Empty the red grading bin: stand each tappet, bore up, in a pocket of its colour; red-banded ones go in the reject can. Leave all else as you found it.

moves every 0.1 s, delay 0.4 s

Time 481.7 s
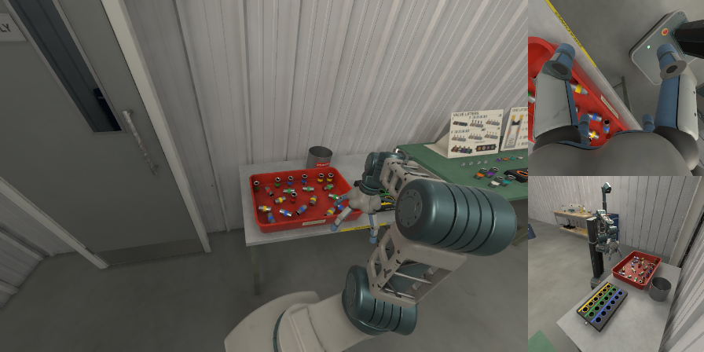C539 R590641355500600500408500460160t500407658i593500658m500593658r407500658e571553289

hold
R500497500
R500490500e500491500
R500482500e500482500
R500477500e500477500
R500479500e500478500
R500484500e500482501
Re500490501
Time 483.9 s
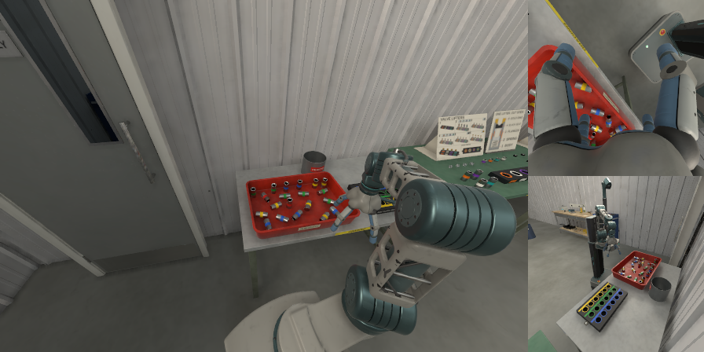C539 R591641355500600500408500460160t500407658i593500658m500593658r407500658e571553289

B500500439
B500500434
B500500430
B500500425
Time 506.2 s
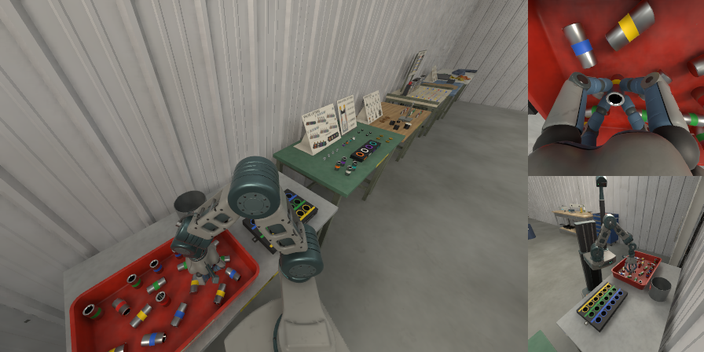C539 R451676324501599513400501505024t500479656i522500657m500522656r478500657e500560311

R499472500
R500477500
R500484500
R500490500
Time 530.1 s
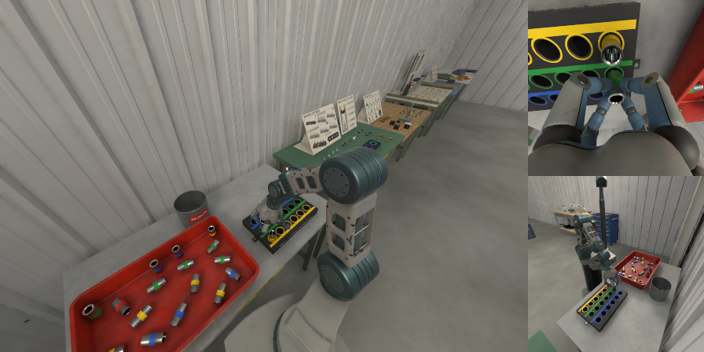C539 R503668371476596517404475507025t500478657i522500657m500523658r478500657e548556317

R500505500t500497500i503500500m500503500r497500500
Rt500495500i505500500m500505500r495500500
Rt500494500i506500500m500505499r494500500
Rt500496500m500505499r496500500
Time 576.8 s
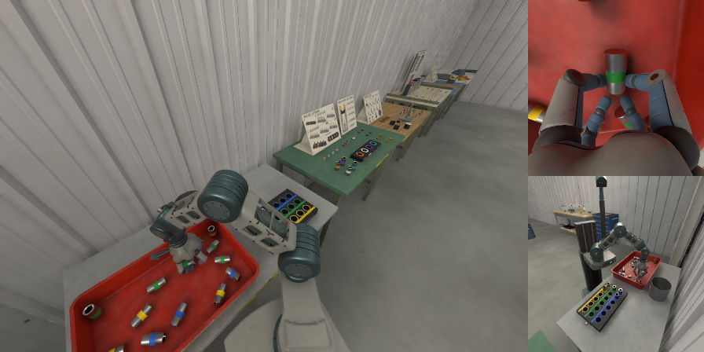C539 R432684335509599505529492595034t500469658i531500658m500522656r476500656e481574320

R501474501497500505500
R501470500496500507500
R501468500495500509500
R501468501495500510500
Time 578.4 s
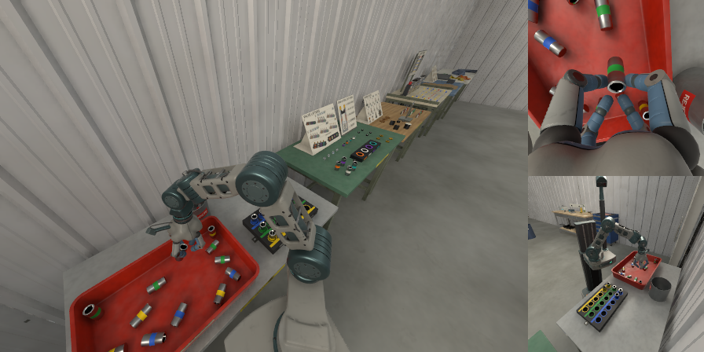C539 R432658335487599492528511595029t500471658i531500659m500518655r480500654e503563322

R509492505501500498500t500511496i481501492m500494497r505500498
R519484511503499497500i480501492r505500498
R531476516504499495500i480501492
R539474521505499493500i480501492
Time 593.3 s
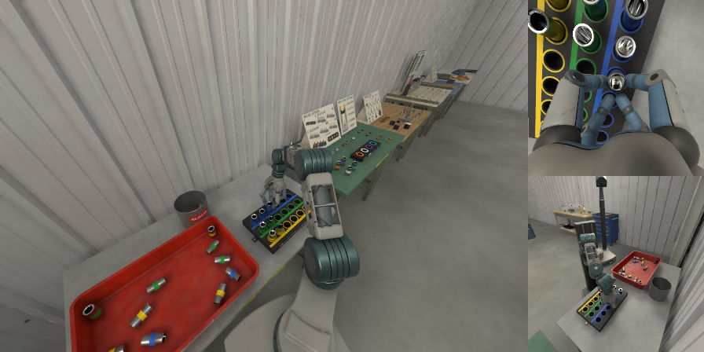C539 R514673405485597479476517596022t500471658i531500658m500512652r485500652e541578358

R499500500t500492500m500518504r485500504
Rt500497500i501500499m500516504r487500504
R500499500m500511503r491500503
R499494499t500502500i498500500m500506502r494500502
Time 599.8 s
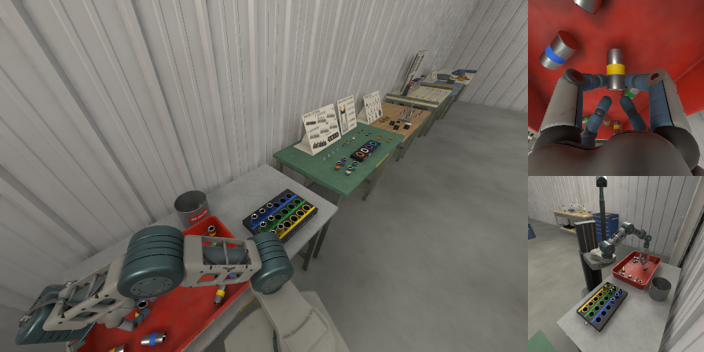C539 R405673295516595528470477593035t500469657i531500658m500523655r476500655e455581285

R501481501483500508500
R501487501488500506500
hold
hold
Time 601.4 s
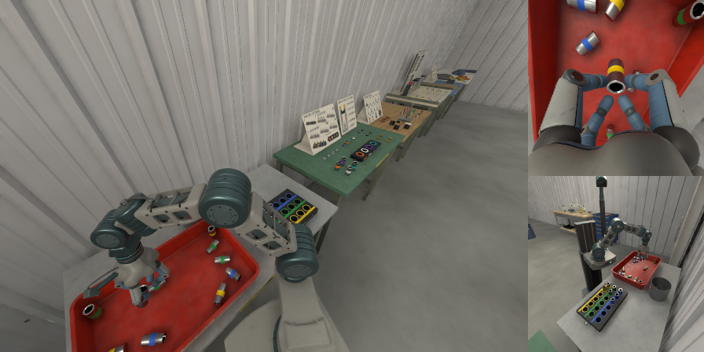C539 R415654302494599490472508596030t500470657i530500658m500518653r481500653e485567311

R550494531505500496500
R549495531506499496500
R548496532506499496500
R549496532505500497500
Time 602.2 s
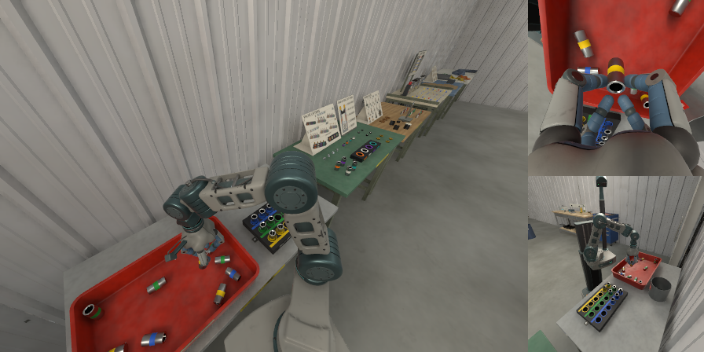C539 R455650329502600505470495595029t500470657i530500658m500518653r481500653e517557313

R549499532506500497500
R549500532506499497500
R549500532505499497500
R549500532505500496500
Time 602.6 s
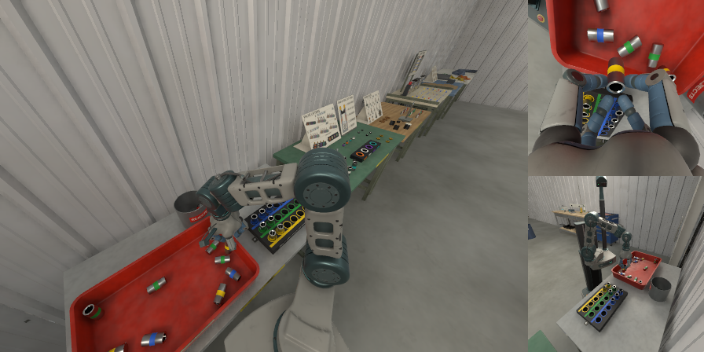C539 R476649342506599513470489595029t500470657i530500658m500518653r482500653e531555311

R549501532506500496500
R548502531506500497500
R549502531506500497500
R548503531506500497500
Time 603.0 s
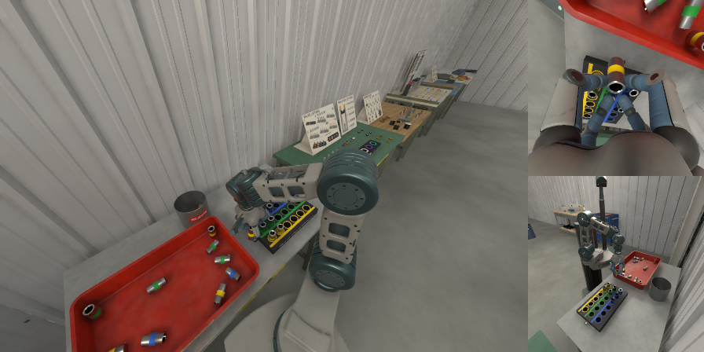C539 R496649356509597520468484593029t500470657i530500658m500518653r482500653e542553309

R547505531506500497500
R541509527505500497500
R533513521504499498500
R521518514
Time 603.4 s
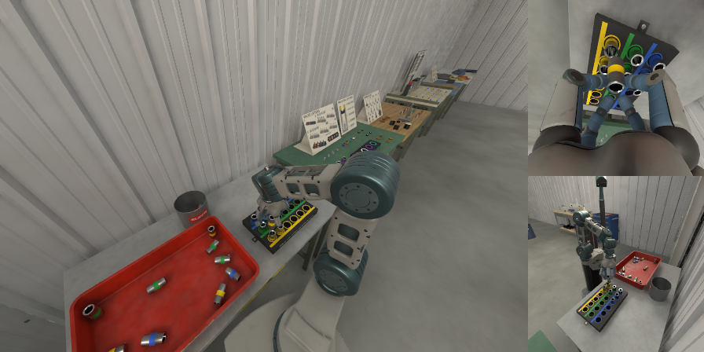C539 R516650369514595528467478592029t500470657i530500658m500518653r482500653e549553307

R509523507502500499500
R501522502e493506511
R499516500
R500509499
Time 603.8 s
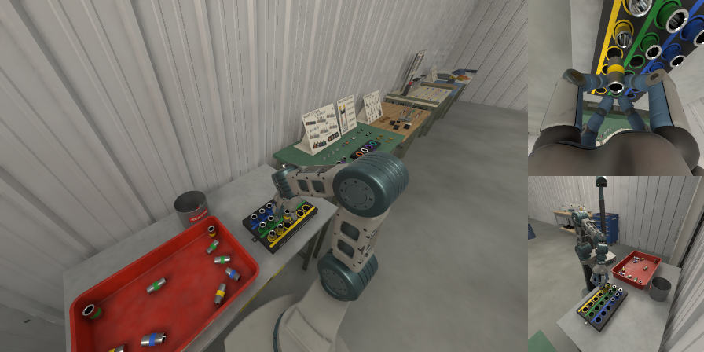C539 R532655380517593534466473590029t500470657i530500658m500518653r482500653e552553307

hold
hold
hold
R499502499502500500500
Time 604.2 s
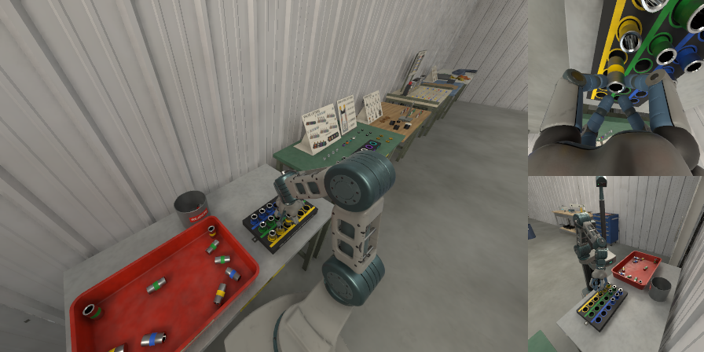C539 R534663381518592535466472590029t500470657i530500658m500518653r482500653e549555312

R498506499503500499500
R499508499
R499509499
R500510499
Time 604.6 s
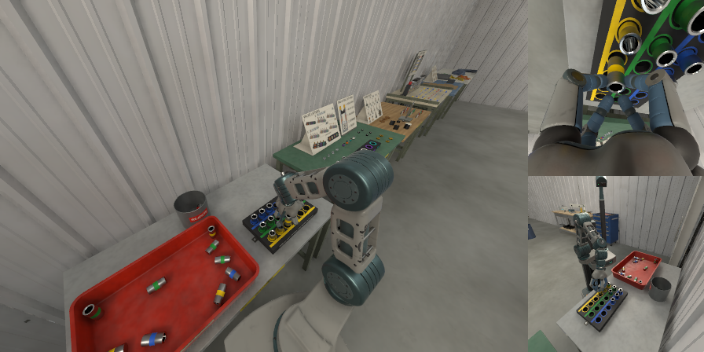C539 R534663381517592535466472590029t500470657i530500658m500518653r482500653e549556312

R500512499t500507498i489500496
R500512500t500502499i496500499
R500510500t500499500i501500500m500501500r499500500
Rt500497500i503500500m500503500r497500500
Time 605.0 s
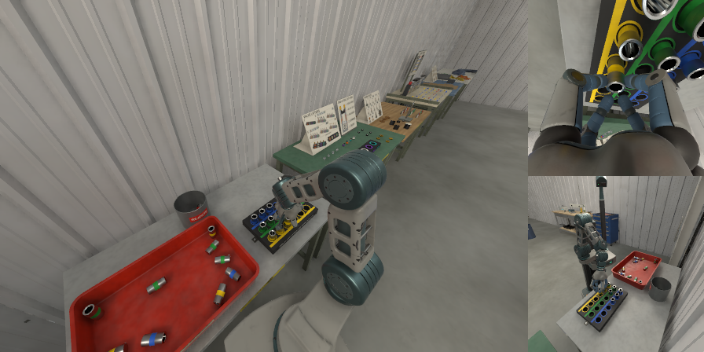C539 R533667381518591538465470589029t500470657i530500658m500518653r482500653e547556314

R500501499t500496500i505500500m500506501r494500501
Rt500495500i505500500m500512503r488500503
Ri504500499m500513503r488500503
Rt500499500i501500499m500511503r490500503
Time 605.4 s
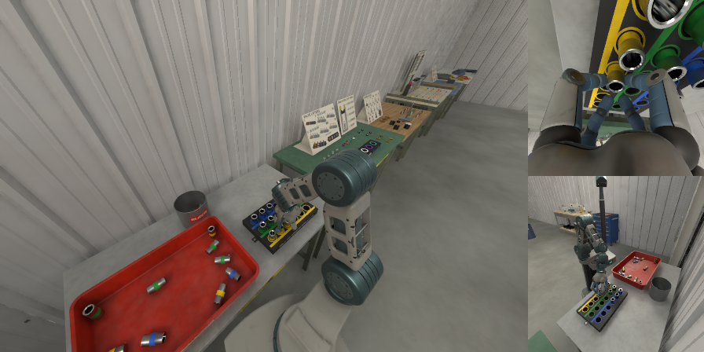C539 R533672381518591538465470589032t500468658i532500658m500518653r481500653e544558317

R499497500m500507502r493500502
R498491499i499500500m500504502
R493484496500501500500
R484478492m500502501
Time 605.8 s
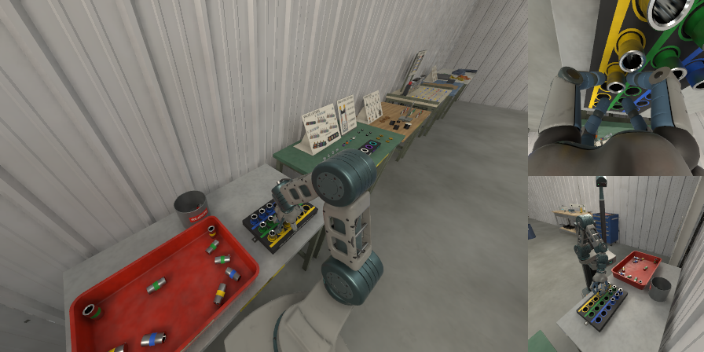C539 R533672381518591537465470589049t500463658i537500658m500530655r470500655e544558317

R472477486500502501500t500496500i504500500m500506500r494500501
R461481481500504501500m500505500
R454486477499505500500i504500500
R450489475499505500500r498500500
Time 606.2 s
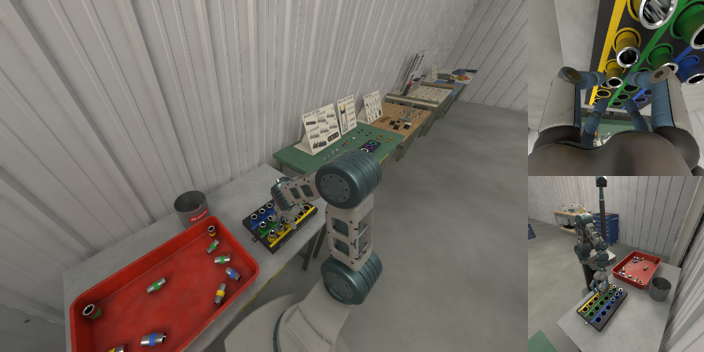C539 R531667379518591537466470589054t500463658i536500657m500536657r465500657e545557315

R449492474499505500500
R449493474499505501500
R449495474498504501500
R449496474498504501500
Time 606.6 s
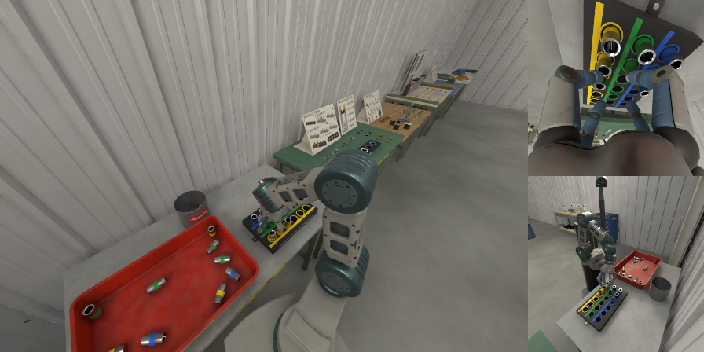C539 R515660371519591536471470591062t500459658i540500657m500540658r460500658e543555311

R449497474499505500500
R449499474499505500500
R449500474499504501500e461510499
R449500474499504501500e461511497
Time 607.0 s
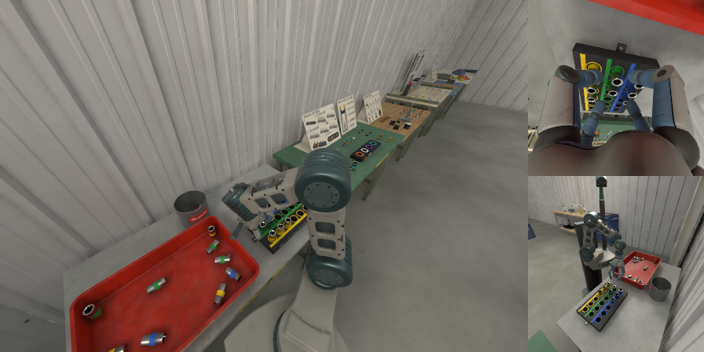C539 R494657360520592533477471593063t500459658i541500657m500541658r459500658e532555312

R449501473499504501500e458513496
R448503474499505501500
R449504474499505501500
R450504474499504501500
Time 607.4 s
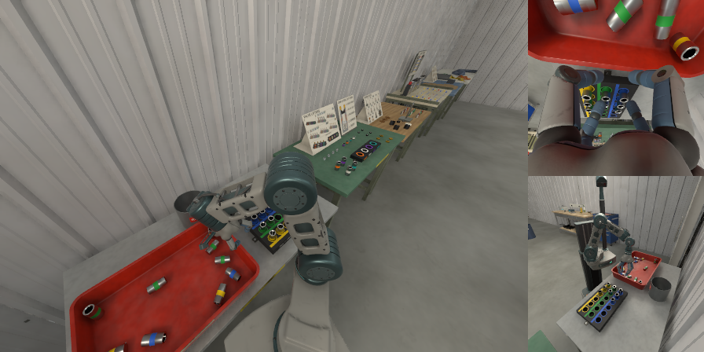C539 R473656349522593531484472595063t500459658i541500657m500541658r459500658e517558312

R449506474499504501500
R449507475499504501500
R449508475499504501500
R450509474500504501500
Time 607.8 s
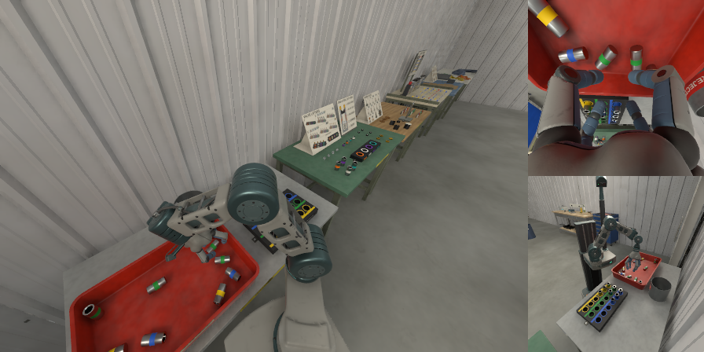C539 R452657337524593528491473596063t500459658i541500657m500541658r459500658e499563310

R450511474500504501500
R450512474500505500500
R454514476499504500500
R458515478499503501500
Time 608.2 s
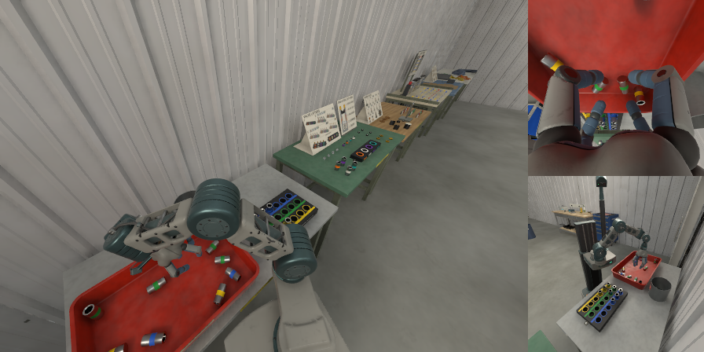C539 R431660326525594525497475597063t500459658i541500657m500541658r459500658e480570306

R469513484500503501500
R480509490
R489506495
hold
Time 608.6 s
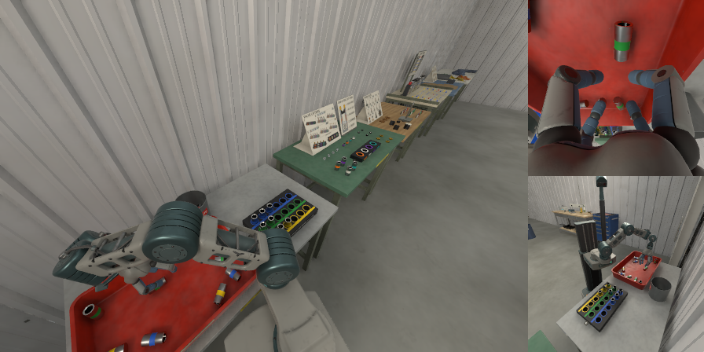C539 R411666316527594522504476597063t500459658i541500657m500541658r459500658e460579299

R500500501500500501500
hold
R500500500
R500501500
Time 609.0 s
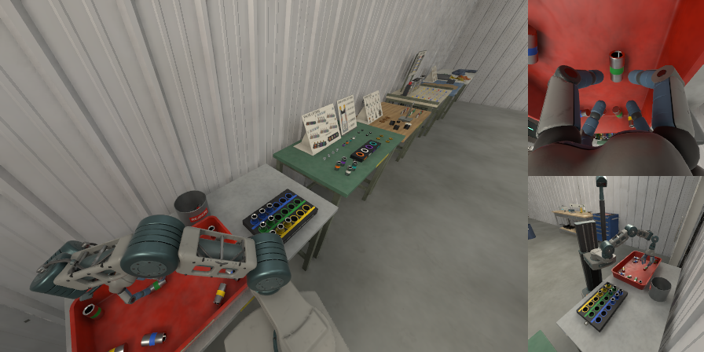C539 R403669311527594522506476597063t500459658i541500657m500541658r459500658e450585294

R500505500
R500510500
R500517501e501516503
R500523500e501518504
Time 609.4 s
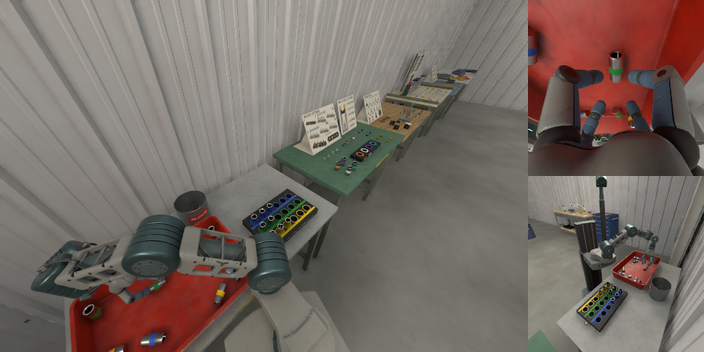C539 R403669311526594522506476597063t500459658i541500657m500541658r459500658e450585294

R500524500499501501500e501518506
R500521500t500507500i494500500m500494500r506500500
R500515501t500513500i488500500m500488500r512500500
R499508500t500513500i488500500m500488500r512500500
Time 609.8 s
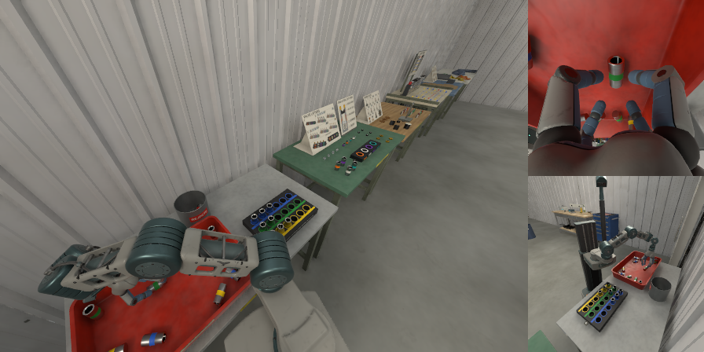C539 R403675312527594522506475597063t500459658i541500657m500541658r459500658e450588295

R500503500500500500500i488500500m500488500r512500500
Rt500501499i497500499m500498499r502500499
Rt500504497i493500496m500497497r503500497
Rt500505497r502500497
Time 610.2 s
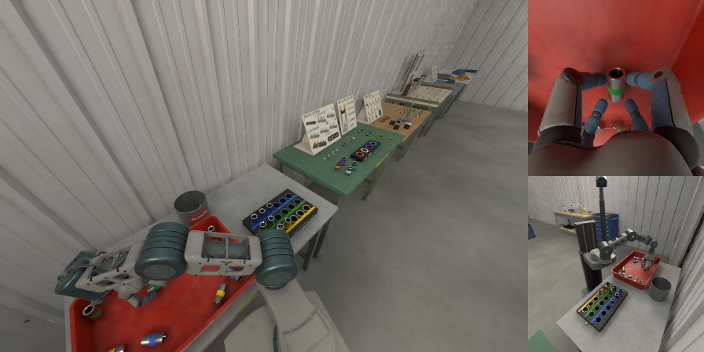C539 R403682311526594521507476597046t500468658i534500658m500533658r466500658e450594296

hold
Rm500500499
R500495500
R500490500
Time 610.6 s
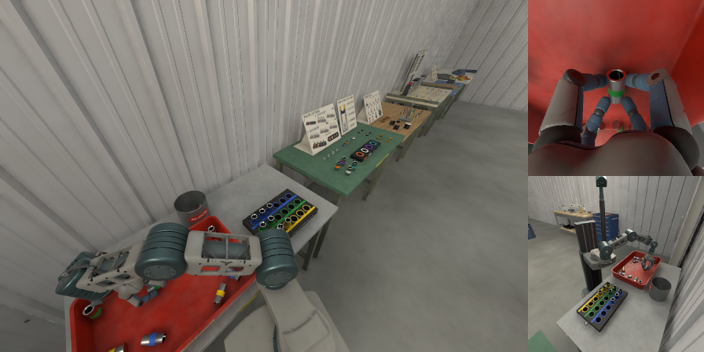C539 R403683311526594521507476597039t500469657i532500657m500527656r473500656e450594296

R500484500i493499498m500498500
R500479500
R500474500501500499500
R500471499502500497500
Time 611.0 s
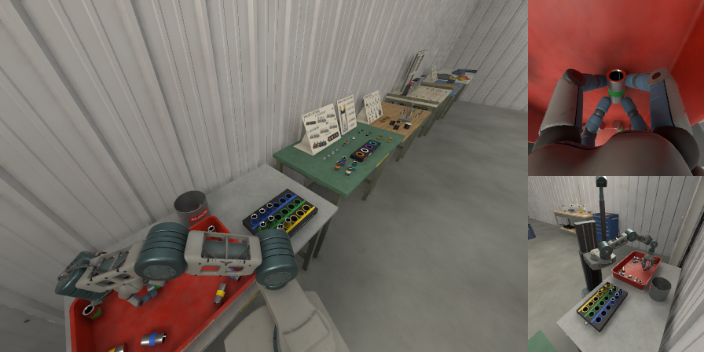C539 R403682311526594521507476597038t500470657i532500657m500527655r475500655e450594296

R500469499503500497500
R499468499503500497500
R500470500503500497500
R500475499503500497500
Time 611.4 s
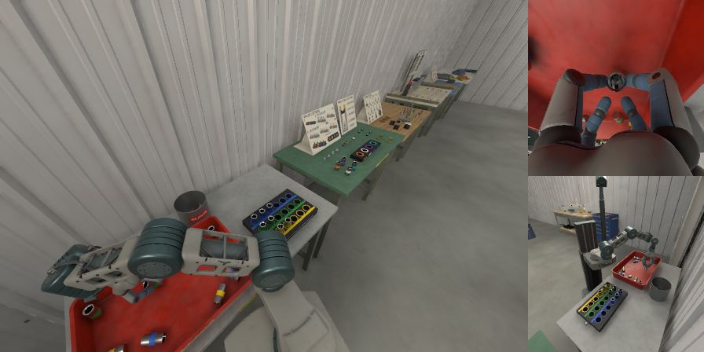C539 R403673312527594522507476597036t500470657i532500657m500525655r475500655e450589295

R501483499502500497500
R502489499
R502495500
R501498500
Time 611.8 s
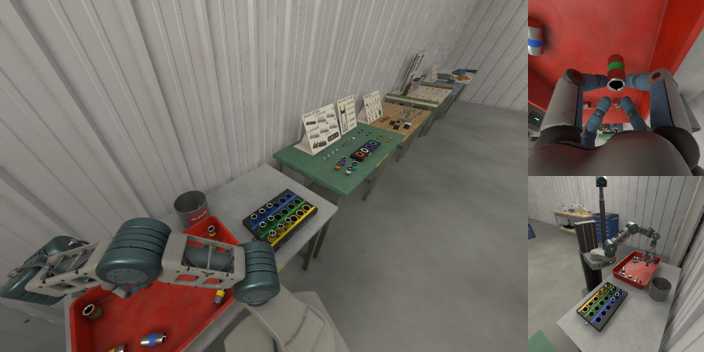C539 R403660312530592525506472596036t500470657i532500657m500525655r475500655e445580289

hold
hold
R501500500501500500500
hold
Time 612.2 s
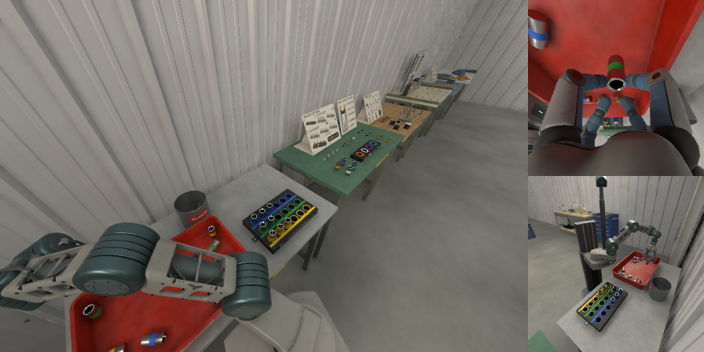C539 R403656312532591525506471596036t500470657i532500657m500525655r475500655e442578284

hold
R506498504t500507497i488499495m500496498r504500498
R513496509t500508497i487499495m500495498r505500498
R524494516499500501500t500509497i486500495m500494498r506500498
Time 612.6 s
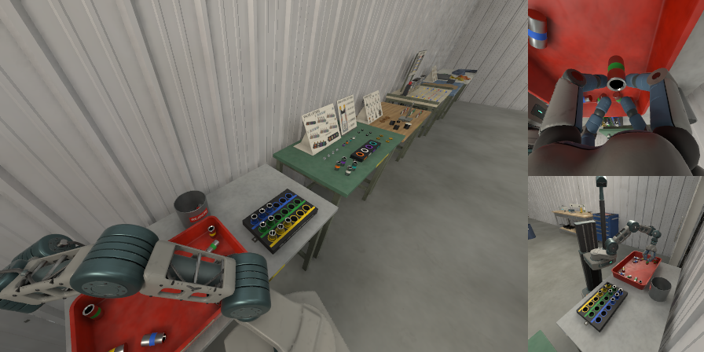C539 R403656312532591526505470595036t500470657i532500657m500525655r475500655e442578283

R534492522
R542491527499500501500
R546491530499500501500
R547492530498500501500
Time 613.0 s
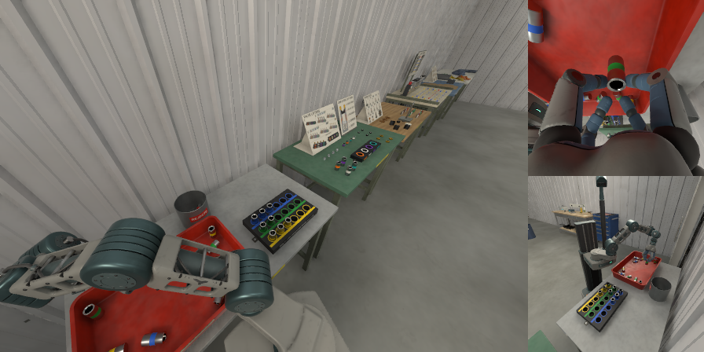C539 R407656314532591527505470595032t500471657i532500657m500522653r478500653e444576286

R548493531
R548494531498501501500
R548494531
R548494531499500501500
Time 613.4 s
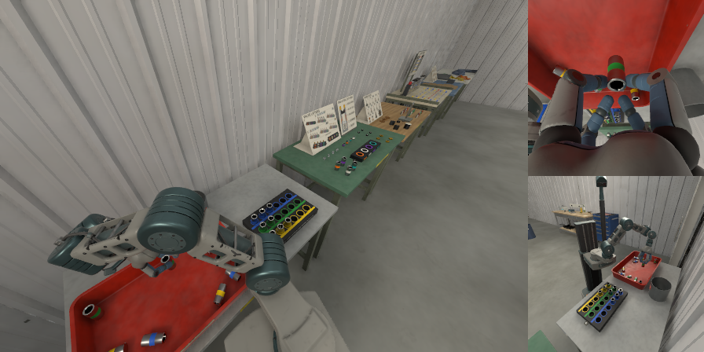C539 R424653325531591526505471595029t500471657i532500657m500519653r481500652e462569298

R547495531499500501500
R547496530499500501500
R547496531499500501500
R547497530499500501500
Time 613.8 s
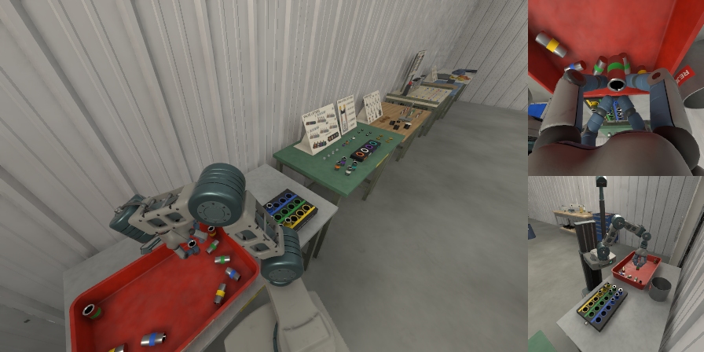C539 R444650338530592524506473596028t500471657i532500657m500519653r481500652e482562308

R548497531
R548498531499500501500
R548498531e537498507
R548499530499501501500
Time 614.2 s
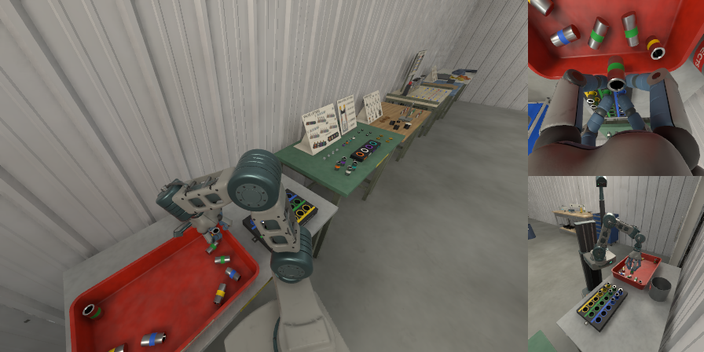C539 R463649351528593524506474596028t500471657i532500657m500519653r481500652e500557314

R548500530
R547501531500500501500
R547501531500500501500
R548501531500500501500
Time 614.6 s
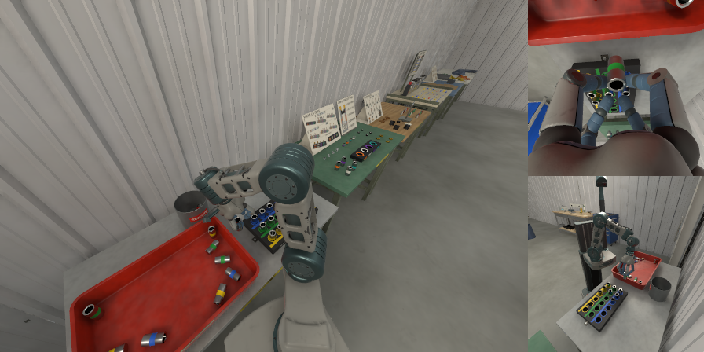C539 R483649364527594522507475597028t500471657i532500657m500519653r481500652e516555317

R547502530499500501500
R545504529499500501500t500507498i485501495
R542507527500500501500
R533512522500500501500
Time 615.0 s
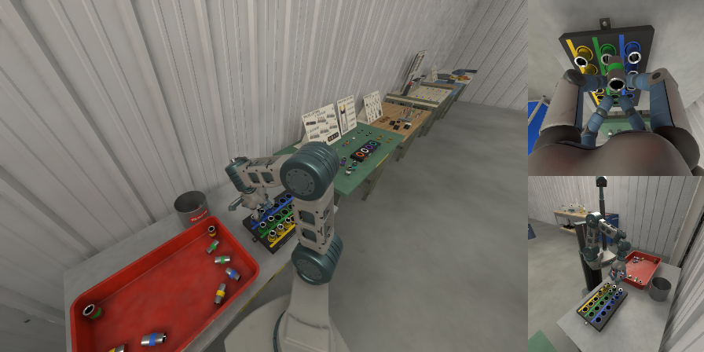C539 R503650378525594521508476597028t500471657i532500657m500519653r481500652e527555319

R523517515
R512521507
R504521502
R500516500
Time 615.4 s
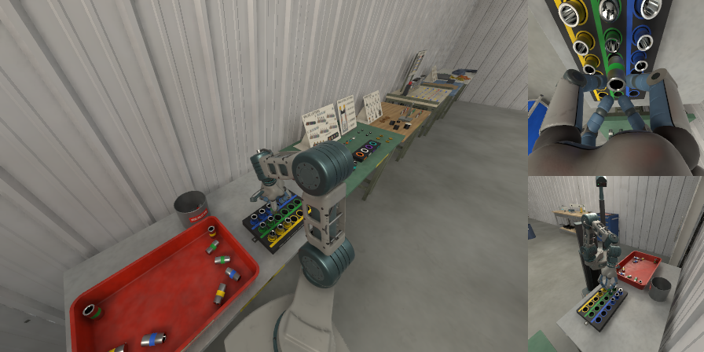C539 R521652389524595520508477597029t500470657i531500657m500519653r481500652e534556322

R500511500
R500505500
hold
hold
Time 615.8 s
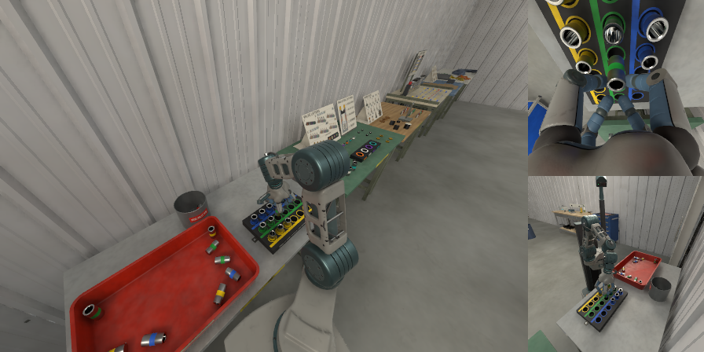C539 R525661392524595520508478597029t500470657i531500657m500519653r481500652e535557327

hold
R499504498501500500500
R499509497
R499511498501500499500
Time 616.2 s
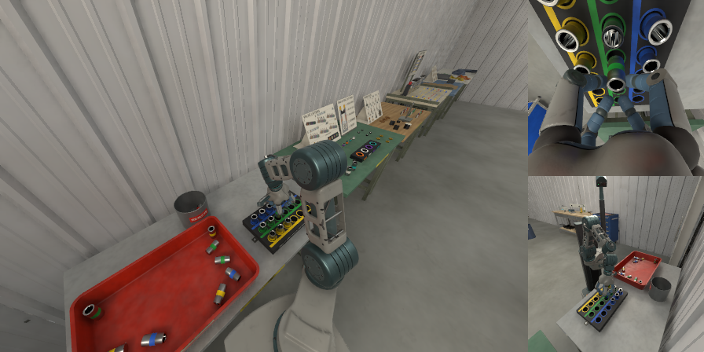C539 R525663392524595520508477597029t500470657i531500657m500519653r481500652e534558328

R499510499
R499510499
R500511500t500506498i489501496
R500511500t500502499i496500499
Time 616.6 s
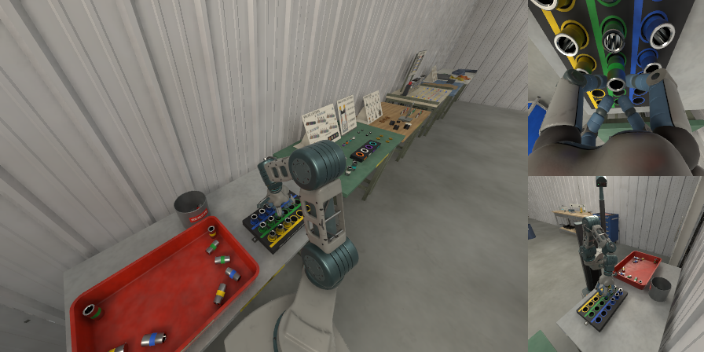C539 R525666392524595521508476597029t500470657i531500657m500519653r481500652e533558329

R500510500t500499500i501500500m500501500r499500500
Rt500497500i503500500m500503500r497500500
R500501500t500495500i504500500m500506501r494500501
Rt500494500i505500500m500511503r489500503
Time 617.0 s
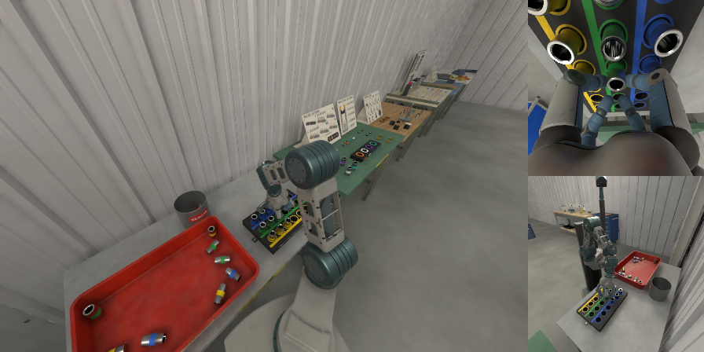C539 R525670392525594522508476597029t500470657i531500657m500519653r481500652e531560331

Ri504500500m500512504r488500504
Rt500499500i501500500m500511503r490500503
R500496499i499500500m500507502r493500502
R499490498m500504501
